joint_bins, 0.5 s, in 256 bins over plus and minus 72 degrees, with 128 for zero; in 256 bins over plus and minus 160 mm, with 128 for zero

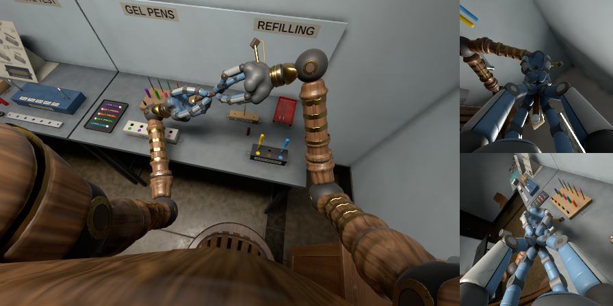R joints 10 30 -32 118 71 -93 153, 563 150 321, -4 88 -47, -3 -47 -88, 6, tips 0 -14 179, 15 0 180, 2 12 179, -10 4 178. L joints 22 8 2 97 125 -101 -156, 559 204 292, 2 -87 50, 100 3 1, 6, tips 0 12 178, 11 1 178, 2 -13 180, -15 -1 179. Torso joints 365. Camera 100 15 771, 47 10 -88, 22 -98 0

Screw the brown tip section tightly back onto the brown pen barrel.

128 128 128 128 128 128 128 18 128 122 129 136 126 130 129 135 130 123 130 129 128 128 128 128 128 128 128 0 128 130 129 131 126 130 127 126 130 126 129 129 128
